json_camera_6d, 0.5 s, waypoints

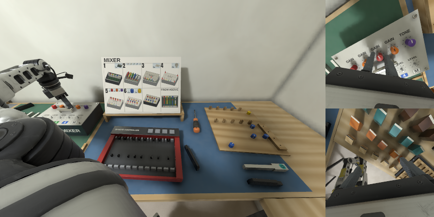R 474 259 2, 0 80 60, 77 39 -51, 110. L -513 -18 596, 6 74 67, 77 39 -51, 29. Base. Head 40 37. Camera 455, 0 -80 -61
{"right": {"position": [0.474, 0.259, 0.002], "rotation": [0.644, -0.463, 0.609, 0.765, 0.389, -0.513], "gripper": 0.110}, "left": {"position": [-0.513, -0.018, 0.596], "rotation": [0.638, -0.543, 0.546, 0.767, 0.389, -0.509], "gripper": 0.029}, "base": [0.000, 0.000, 0.000], "head": [0.699, 0.650]}

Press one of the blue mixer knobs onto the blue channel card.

{"right": {"position": [0.474, 0.260, 0.002], "rotation": [0.644, -0.463, 0.609, 0.765, 0.389, -0.512], "gripper": 0.110}, "left": {"position": [-0.497, 0.005, 0.519], "rotation": [0.709, -0.477, 0.520, 0.704, 0.436, -0.561], "gripper": 0.032}, "base": [0.000, 0.000, 0.000], "head": [0.699, 0.650]}
